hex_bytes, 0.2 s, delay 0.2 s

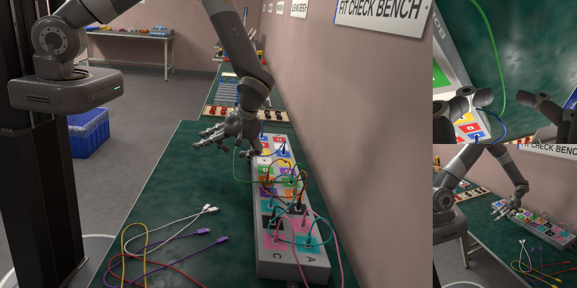R 85 447 975, -12 92 37, -96 -21 19, 32, tips 0 -29 158, 30 123 159, 0 27 161, -30 122 160. Base. Camera 1280, 2 39 92, 100 -6 0

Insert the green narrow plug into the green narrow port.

804802814800800800C9C800800800800800800800800800800800800800800800
